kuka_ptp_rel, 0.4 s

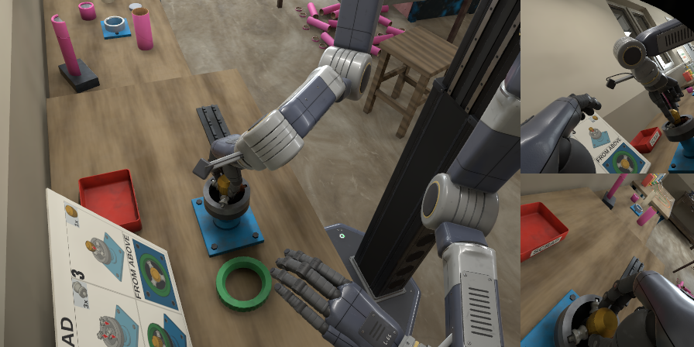R joints -53 33 14 65 -42 -113 110, 426 -6 134, 0 0 -100, 19 -98 0, 28, tips 18 25 124, 24 69 125, 6 67 124, -10 40 61, -21 39 55. L joints 41 12 17 75 80 -115 -87, 387 281 205, 32 -69 -65, -44 51 -74, 96, tips 15 26 114, 21 -121 115, 4 -121 116, -13 -121 112, -29 -118 92. Torso joints 728. Base. Camera 578 496 761, -26 -61 -75, -94 33 6

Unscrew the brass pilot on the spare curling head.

R: PTP_REL {A1 3.17, A2 -15.47, A3 -8.01, A4 20.20, A5 4.11, A6 18.54, A7 -35.10}
R: GRIP(12.7)
R: SET_thumb({thumb_x -2.0, thumb_y 0.0, thumb_z -0.7})
R: SET_middle({middle_x -0.1, middle_y 1.0, middle_z 0.7})
R: SET_ring({ring_x 0.1, ring_y 0.4, ring_z -2.4})
R: SET_little({little_x -0.9, little_y 0.6, little_z -2.1})
L: PTP_REL {A1 0.03, A2 0.22, A3 -0.01, A4 -0.37, A5 -0.11, A6 0.02, A7 -0.09}
